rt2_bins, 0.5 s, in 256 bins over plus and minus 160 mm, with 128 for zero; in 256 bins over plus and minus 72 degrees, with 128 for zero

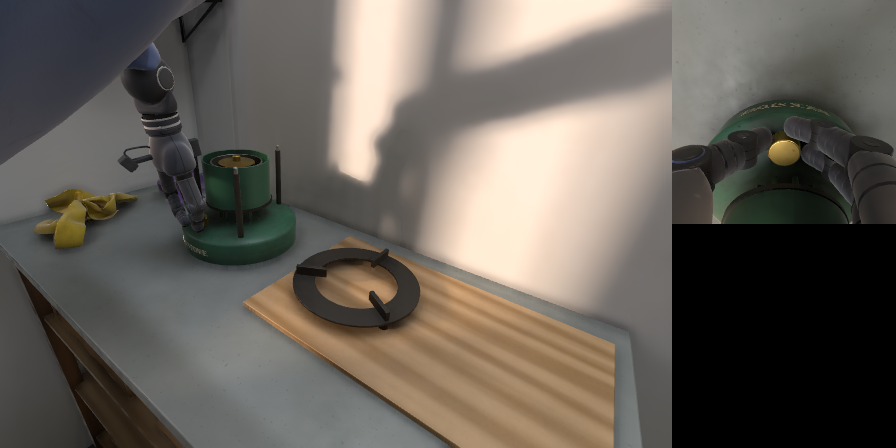R 622 244 922, 14 -3 -99, 27 96 0, 20, tips 0 -23 176, 15 9 173, -15 29 178. Camera 266 -331 1239, 75 48 -45, 56 -82 6

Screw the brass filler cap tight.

0 129 121 128 128 128 193 225 128 132 128 128 132 131 128 124 127
